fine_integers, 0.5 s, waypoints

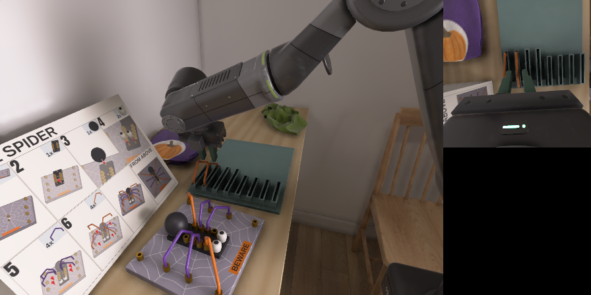R 629 -199 105, 0 -38 -92, -100 1 0, 22. Base. Camera 392 351 459, 30 -82 -48, -94 -33 -2
62926,-19880,10514,19903,-20204,4035,2176,0,0,0

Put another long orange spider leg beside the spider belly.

62964,-19643,7904,19853,-20137,4083,2233,12,25,2
